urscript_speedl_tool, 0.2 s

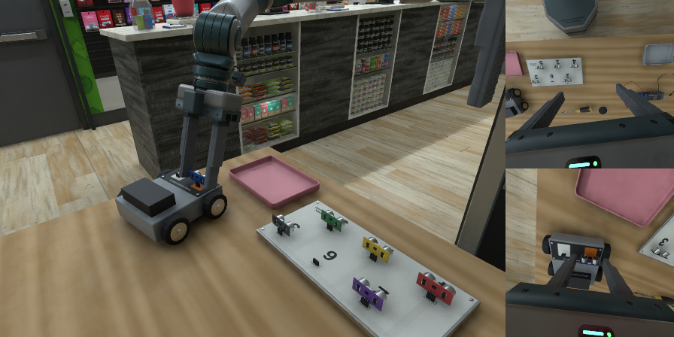R -122 304 538, -22 94 -26, 75 -1 -67, 64. L 224 75 201, 0 100 0, 64 0 -77, 128. Camera 378, -3 47 88, 100 5 0

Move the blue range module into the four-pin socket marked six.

speedl(in_tool([0.000, 0.000, -0.002, 0.03, 0.01, -0.01]), a=5) # right
rq_move(208) # right
speedl(in_tool([0.000, 0.000, 0.000, 0.00, 0.00, 0.00]), a=5) # left
rq_move(0) # left
